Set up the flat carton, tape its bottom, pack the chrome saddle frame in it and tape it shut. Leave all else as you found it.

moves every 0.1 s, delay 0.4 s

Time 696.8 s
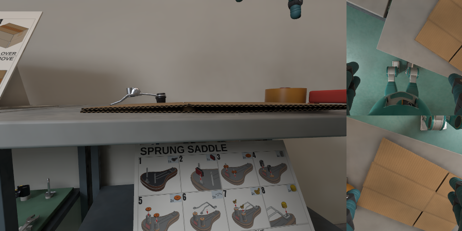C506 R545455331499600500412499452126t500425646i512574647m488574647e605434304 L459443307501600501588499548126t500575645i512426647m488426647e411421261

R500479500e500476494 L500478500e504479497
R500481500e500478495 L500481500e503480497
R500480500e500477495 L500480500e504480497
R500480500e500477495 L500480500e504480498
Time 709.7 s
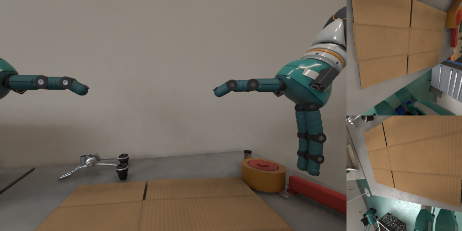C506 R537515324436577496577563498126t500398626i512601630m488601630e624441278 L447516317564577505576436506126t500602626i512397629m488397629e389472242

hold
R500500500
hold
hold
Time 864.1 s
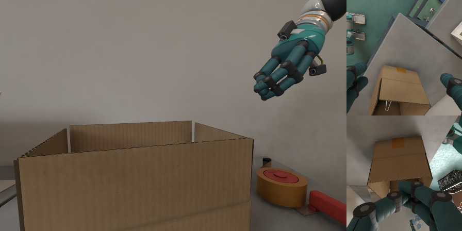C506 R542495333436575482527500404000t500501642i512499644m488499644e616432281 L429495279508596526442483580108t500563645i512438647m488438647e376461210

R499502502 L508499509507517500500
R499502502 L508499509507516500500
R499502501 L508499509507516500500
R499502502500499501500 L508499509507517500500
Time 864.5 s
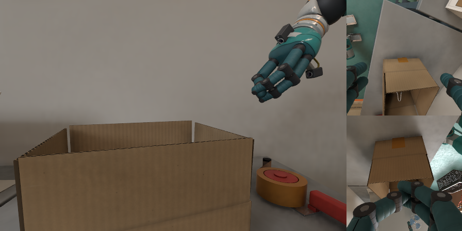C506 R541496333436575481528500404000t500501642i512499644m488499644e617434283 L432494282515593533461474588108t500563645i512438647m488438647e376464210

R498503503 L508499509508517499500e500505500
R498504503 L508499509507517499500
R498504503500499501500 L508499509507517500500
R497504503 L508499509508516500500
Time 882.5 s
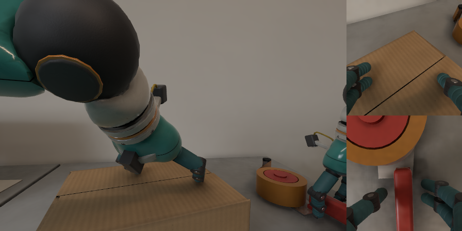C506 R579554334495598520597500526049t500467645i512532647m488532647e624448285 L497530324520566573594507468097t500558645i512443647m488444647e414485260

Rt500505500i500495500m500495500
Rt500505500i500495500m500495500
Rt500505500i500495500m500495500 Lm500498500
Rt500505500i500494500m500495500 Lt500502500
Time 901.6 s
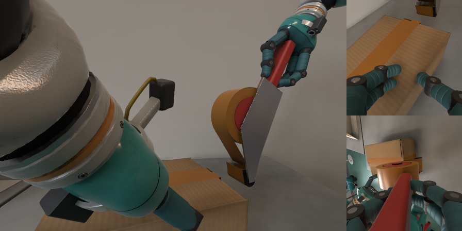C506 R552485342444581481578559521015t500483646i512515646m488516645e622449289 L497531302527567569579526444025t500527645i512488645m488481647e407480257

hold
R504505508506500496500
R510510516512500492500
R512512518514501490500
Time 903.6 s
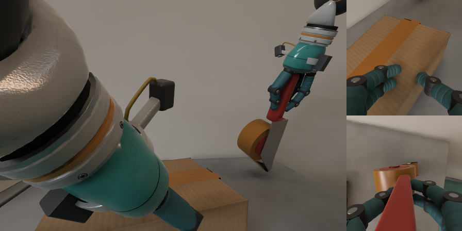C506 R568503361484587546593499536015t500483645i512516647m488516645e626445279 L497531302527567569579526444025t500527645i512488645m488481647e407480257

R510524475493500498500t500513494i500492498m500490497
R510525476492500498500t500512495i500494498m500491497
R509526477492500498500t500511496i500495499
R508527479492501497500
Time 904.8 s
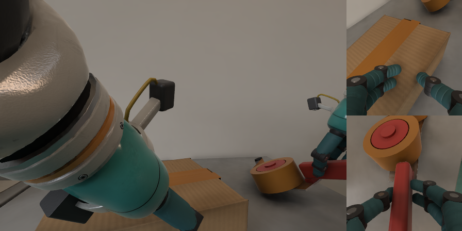C506 R578537336489595530593499537019t500481646i512516647m488518647e627441271 L497531302527567569579526444025t500526645i512488645m488481647e407480257

R501520497496500499500t500507497i500495499m500496499
R501513498t500502499i500497499m500499499
Rt500498501i500499500m500501500
R499500500499499500500t500497500i500501499m500503500
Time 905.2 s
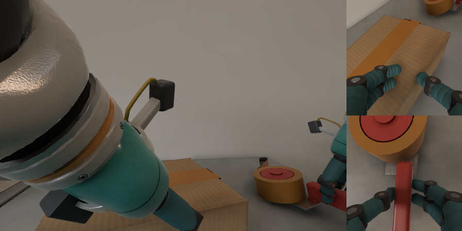C506 R579548333492597522593499536018t500482646i512518647m488517647e626444278 L497531302527567569579526444025t500526645i512488645m488481647e407480257

Rt500496500i500502499m500504500
Rt500495500i500503499m500505500
Rt500489500i500511499m500511500
Rt500485500i500516500m500515500
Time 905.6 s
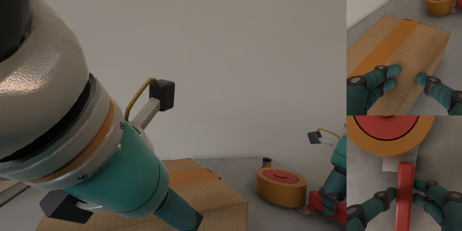C506 R580552332492598520593500536020t500481646i512519648m488518647e625446281 L497531302527567569579526444025t500526645i512488645m488481647e407480257

Ri500512500
hold
hold
hold
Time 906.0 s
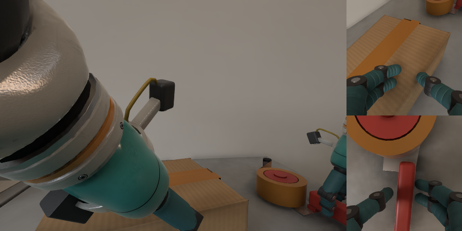C506 R580552332492598519593500537036t500473646i512526647m488525647e625446281 L497531302527567569579526444025t500526645i512488645m488481647e407480257

R500498501
R500485501e503497490
R499472503
R497467509
R494468515
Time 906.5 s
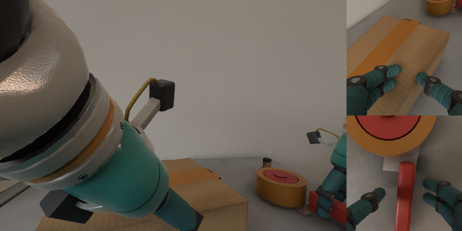C506 R580552332492598519593500537055t500463646i512535647m488535647e625446281 L497531302527567569579526444025t500526645i512488645m488481647e407480257

R492470521
R492473523
R494484515
R497495506
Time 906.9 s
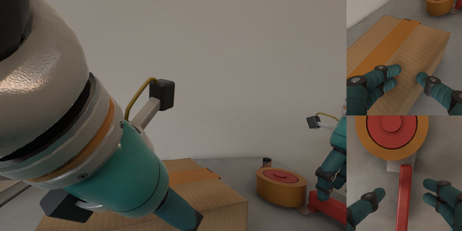C506 R579544333492598519593500537055t500463646i512535647m488535647e626444276 L497531302527567569579526444025t500526645i512488645m488481647e407480257

hold
hold
R500484501t500496500i500504500m500504500 L496492501497498499500i500499500m500507498
R500467501t500488500i500513500m500513500 L493478501496497498500t500506502i500487504m500494502
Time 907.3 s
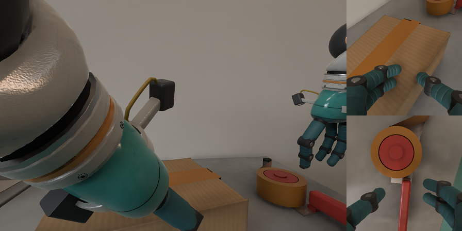C506 R576531341492598519593500537055t500463646i512535647m488535647e626445278 L497531302527567569579526444025t500526645i512488645m488481647e407480257

R500459501t500480500i500520500m500520500 L486474501494494495500t500527504i500463505m500466504
R500463500500501499500t500477500i500525500m500525500 L479482498491491492500t500540502i500452501m500455502
R500478500t500479500i500522500m500522500 L474488498490490491500t500536498i500457497m500457497
R500494500i500514499e502503499 L473492499489490491500
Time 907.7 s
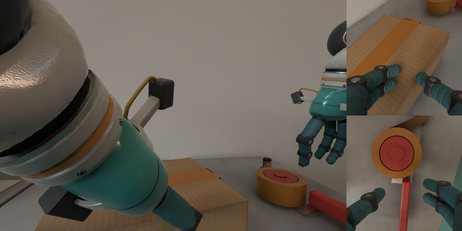C506 R576528341492598519593500537056t500462646i512536647m488536647e626444277 L496530302526568568579525444022t500525645i512488645m488484646e406479256

Rt500492499 L474492500489490491500t500510498
L474491500489490491500t500504499
L473491499489490491500e481490477
L473492498490490491500m500499500e482491476
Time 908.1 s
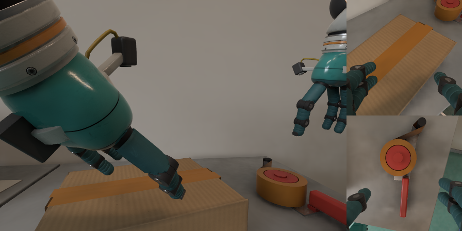C506 R576513341493598520593500536107t500438646i512562647m488562647e627442273 L488521302526573564587511452098t500559648i512444649m488445650e399473250

R500500500 L474492499490490491500e484493477
L473492499489490491500
L474492499489490491500
L473492499489490491500
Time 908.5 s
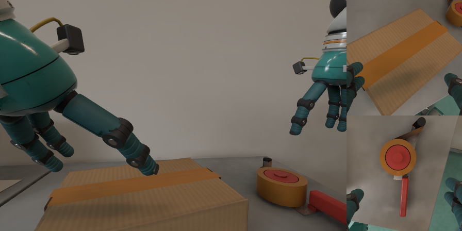C506 R576513341493598519593500536121t500430645i512568647m488568647e627443273 L476517301528579555593491465120t500569646i512432646m488432646e390469241

L473492499489490491500
L473492499490490491500
L473492499490490491500
L473492499489490491500
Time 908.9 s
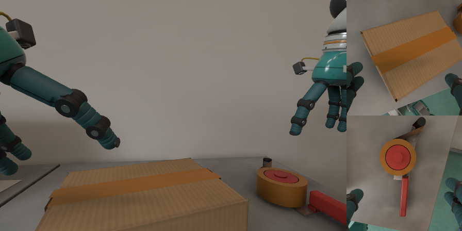C506 R576513341493598519593500536121t500430645i512568646m488568647e627443273 L466514300531582548595476480121t500570645i512432646m488432646e384467231

L473492499489491491500
L476493499491491491500
L485496499494494495500
L495498500
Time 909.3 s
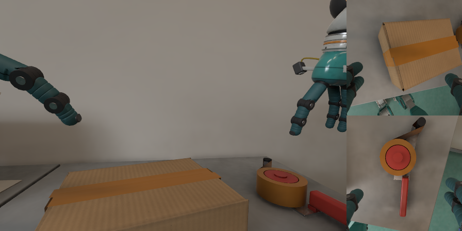C506 R576513341493598519593500536121t500430645i512568646m488568647e627443273 L453510300537584539591459502121t500570645i512432646m488432646e380466222

hold
hold
hold
hold
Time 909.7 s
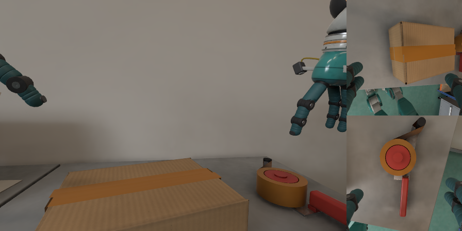C506 R576513341493598519593500536121t500430645i512568646m488568647e627443273 L443507299542584533585450518121t500570645i512432646m488432646e378466217

hold
hold
hold
hold
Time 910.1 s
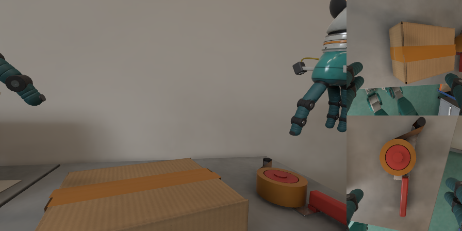C506 R576513341493598519593500536121t500430645i512568646m488568647e627443273 L443507299542585533585450519121t500570645i512432646m488432646e378466217

hold
hold
hold
hold
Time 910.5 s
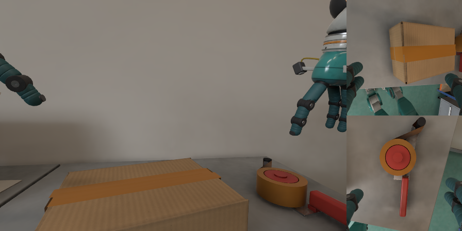C506 R576513341493598519593500536121t500430645i512568646m488568647e627443273 L443507299542585533585451519121t500570645i512432646m488432646e378466217

hold
hold
hold
hold
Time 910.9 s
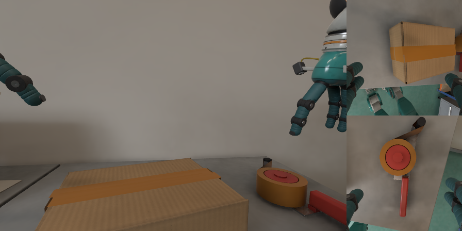C506 R576513341493598519593500536121t500430645i512568646m488568647e627443273 L443507299542585533585451519121t500570645i512432646m488432646e378466217

done
